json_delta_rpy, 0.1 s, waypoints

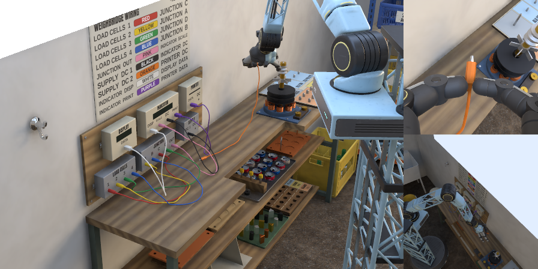R 308 -767 1119, 10 -72 -68, -98 -19 6, 5, tips 0 -16 158, 30 95 177, 0 12 161, -30 94 176. Base. Camera 536 1766 2041, 1 -89 -45, -100 -1 1

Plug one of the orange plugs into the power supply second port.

{"arm": {"position": {"x": -32.8, "y": -31.6, "z": 62.6}, "rotation": {"roll": -1.5, "pitch": -0.3, "yaw": 2.8}, "grip": 0.00, "thumb": {"thumb_x": 0.0, "thumb_y": 13.4, "thumb_z": -8.6}, "index": {"index_x": 0.0, "index_y": -0.8, "index_z": -0.1}, "middle": {"middle_x": 0.0, "middle_y": -22.0, "middle_z": -14.1}, "ring": {"ring_x": 0.0, "ring_y": 0.3, "ring_z": -0.3}}}
